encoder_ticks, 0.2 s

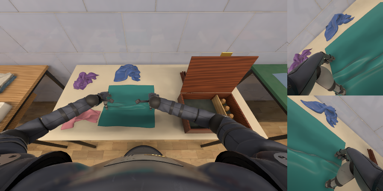R joints 35 24 -74 94 5 -71 75, 497 -53 16, -1 0 -100, 100 -2 -1, 85, tips 15 -4 124, 21 96 125, 4 97 125, -13 97 122, -28 96 107. L joints 25 52 -58 99 19 -48 56, 503 272 20, -1 0 -100, -100 2 1, 96, tips 15 10 123, 21 -103 125, 4 -103 125, -13 -103 122, -28 -102 103. Torso joints 809. Base. Head 0 57. Camera 120 0 707, 54 0 -84, 0 -100 0
2452,2318,1204,3114,2108,1239,2898,85,15,-4,124,21,96,125,4,97,125,-13,97,122,-28,96,107,2331,2636,1392,3172,2263,1497,2689,96,15,10,123,21,-103,125,4,-103,125,-13,-103,122,-28,-102,103,809,0,0,2048,2047,2699

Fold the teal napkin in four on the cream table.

2449,2316,1203,3104,2105,1246,2899,85,15,-4,124,21,96,125,4,97,125,-13,97,122,-28,98,106,2327,2629,1391,3159,2256,1506,2690,96,15,10,123,21,-103,125,4,-103,125,-13,-104,122,-28,-102,104,809,0,0,2048,2048,2699
